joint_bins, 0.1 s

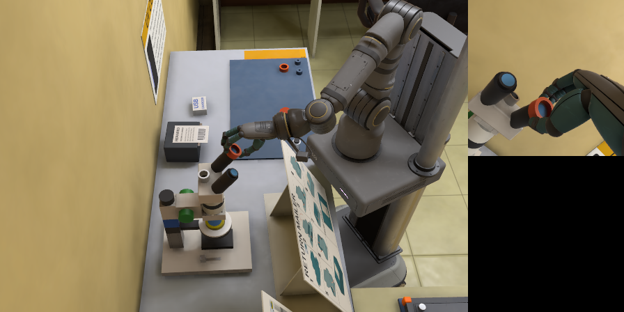R joints -11 -15 12 128 95 -43 -74, 482 37 373, 52 -25 -82, 74 -35 58, 27, tips 13 19 104, 18 58 105, 3 59 105. Torso joints 574. Base. Camera 792 702 1225, -27 -59 -76, -89 45 -3

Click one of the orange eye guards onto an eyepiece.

128 128 128 128 128 128 128 38 128 128 128 128 128 128 128 128 128 128 128 128 128
